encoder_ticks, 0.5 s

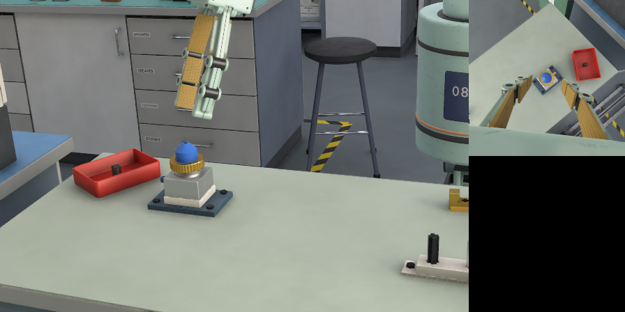R joints 29 35 113 -3 11 20, 746 -405 187, 32 -19 -93, -71 -69 -10, 84. Torso joints 156. Camera 1909 164 608, -85 -37 -38, -37 93 -6
2381,2444,3332,2019,2170,2275,84,156

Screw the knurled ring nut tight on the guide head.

2384,2422,3423,2047,2004,2199,90,156
